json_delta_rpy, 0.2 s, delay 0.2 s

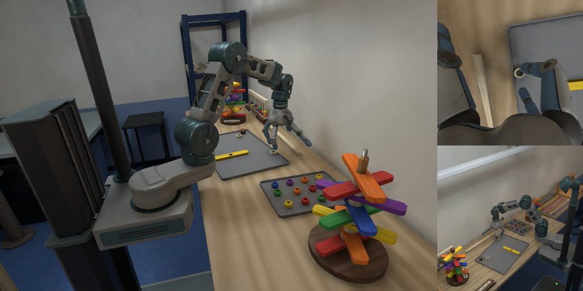R 585 238 60, 0 0 -100, -69 72 0, 148, tips 0 -126 136, 41 0 158, 0 41 158, -126 0 136. Base. Camera 177 -643 498, 14 90 -42, 98 -19 -8

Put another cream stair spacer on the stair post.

{"arm": {"grip": 0.93}}
